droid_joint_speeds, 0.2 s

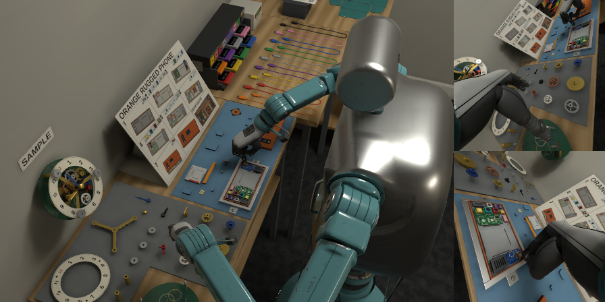R joints 34 47 -54 123 30 -64 33, 418 -148 39, 0 0 -100, 86 51 0, 0, tips 21 44 81, 17 47 124, 6 44 75. L joints 22 73 -20 123 76 -59 -3, 422 302 150, 0 0 -100, -77 64 0, 96, tips 15 12 123, 21 -106 124, 4 -106 125. Torso joints 318. Base. Camera 88 891 1253, 24 -64 -73, -94 -34 -1

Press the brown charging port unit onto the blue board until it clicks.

[-0.06, 0.00, -0.01, -0.01, -0.07, 0.03, 0.04, 1.00, 0.000, 0.000, 0.000, 0.000, 0.000, 0.000, 0.000, 0.000, 0.000, 0.00, 0.00, 0.00, 0.00, 0.00, 0.00, 0.00, 0.00, 0.000, 0.000, 0.000, 0.000, 0.000, 0.000, 0.000, 0.000, 0.000, 0.000, 0.000, 0.000, 0.00]
